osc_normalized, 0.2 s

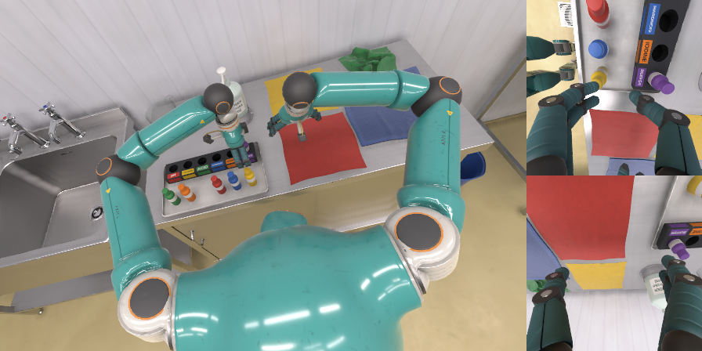R 460 -119 1079, 43 1 -90, 0 100 1, 126, tips 0 -75 146, 12 74 147, -12 74 147. L 432 57 1031, 1 0 -100, 100 0 1, 42, tips 0 30 145, 12 -29 146, -12 -29 147. Base. Camera -56 -32 1665, 53 5 -85, -18 -97 -18

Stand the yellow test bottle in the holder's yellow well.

[0.000, 0.000, 0.000, 0.000, 0.000, 0.000, -1.00, 0.000, 0.000, 0.000, 0.000, 0.000, 0.000, 0.000, 0.000, 0.000, -0.146, -0.006, -0.056, 0.000, 0.000, 0.000, 0.33, 0.000, 0.000, 0.000, 0.000, 0.000, 0.000, 0.000, 0.000, 0.000, 0.000, 0.000, 0.000]
